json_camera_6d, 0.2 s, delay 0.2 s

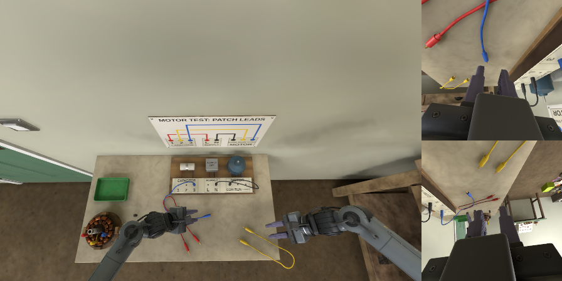R 231 344 745, -70 40 59, 22 91 -35, 26. L -74 325 845, 58 15 80, -1 -98 19, 26. Base. Head 0 69. Camera 1806, 0 -36 -93
{"right": {"position": [0.231, 0.344, 0.745], "rotation": [0.681, 0.113, 0.723, 0.223, 0.909, -0.353], "gripper": 0.026}, "left": {"position": [-0.074, 0.325, 0.845], "rotation": [-0.818, 0.115, 0.564, -0.009, -0.982, 0.187], "gripper": 0.026}, "base": [0.000, 0.000, 0.000], "head": [-0.001, 1.199]}

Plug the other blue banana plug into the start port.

{"right": {"position": [0.231, 0.344, 0.745], "rotation": [0.681, 0.114, 0.723, 0.223, 0.909, -0.353], "gripper": 0.026}, "left": {"position": [-0.073, 0.342, 0.850], "rotation": [-0.685, 0.392, 0.614, -0.212, -0.914, 0.347], "gripper": 0.026}, "base": [0.000, 0.000, 0.000], "head": [0.001, 1.199]}
